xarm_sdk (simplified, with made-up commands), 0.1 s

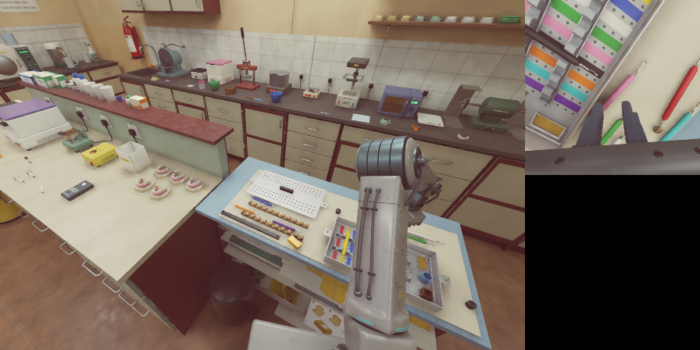R 556 -242 80, 0 0 -100, 93 36 0, 23. Base. Camera 7 165 725, 75 14 -64, 18 -98 0
arm.set_servo_cartesian([556.3, -242.4, 79.7, -179.9, -0.1, 111.2])
arm.set_gripper_position(177)
base.move(0.0, 0.0, 0.0)

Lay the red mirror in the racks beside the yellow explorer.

arm.set_servo_cartesian([616.4, -226.4, 72.6, -180.4, -0.1, 96.2])
base.move(0.1, 0.0, 0.0)
